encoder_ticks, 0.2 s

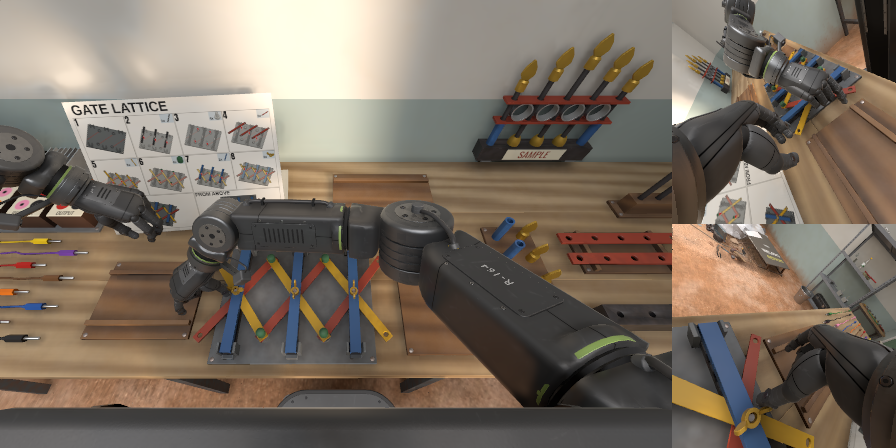R joints 63 -14 -92 69 89 -56 -44, 322 259 52, 0 0 -100, -50 87 1, 48, tips 17 0 105, 12 83 105, 5 37 62, -9 34 55, -18 33 50. L joints 98 81 -112 98 127 -69 -85, 413 362 150, 0 0 -100, 0 100 0, 20, tips 13 -23 104, 20 -56 105, 6 -56 105, -8 -34 56, -18 -33 50. Torso joints 738. Base. Head 0 55. Camera 125 3 598, 57 0 -82, 0 -100 0
2763,1886,1005,2834,3056,1408,1548,48,17,0,105,12,83,105,5,37,62,-9,34,55,-18,33,50,3165,2972,777,3164,3493,1264,1084,20,13,-23,104,20,-56,105,6,-56,105,-8,-34,56,-18,-33,50,738,0,0,2048,2048,2673

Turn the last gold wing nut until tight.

2764,1889,1016,2808,3071,1398,1512,47,10,0,105,12,83,105,5,37,62,-9,34,55,-18,32,49,3165,2971,777,3163,3493,1264,1084,20,13,-23,104,20,-56,105,6,-56,105,-8,-34,56,-17,-33,50,738,0,0,2048,2048,2673
